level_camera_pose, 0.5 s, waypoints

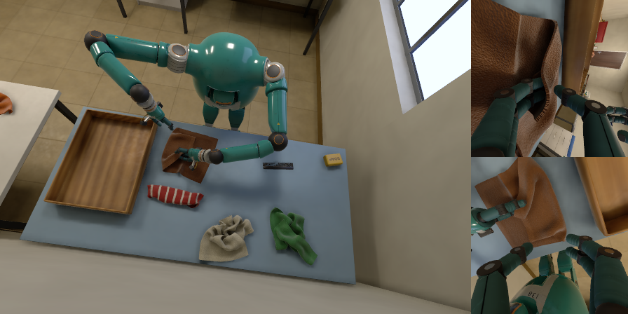R -249 955 543, 24 97 -3, -81 22 54, 52, tips 0 -35 145, 12 34 147, -12 34 147. L -191 1072 443, -83 50 24, -47 -87 15, 13, tips 0 16 145, 12 -15 147, -12 -14 146. Base. Camera 1117, 9 92 38, 99 -10 0
R438739386524597497419522554052t500500500i500500500m500500500 L452768361417550524453413515013t500500500i500500500m500500500 B500500500

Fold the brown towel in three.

R436738386525597494443520580052 L455768370417550524452413515013m500499500
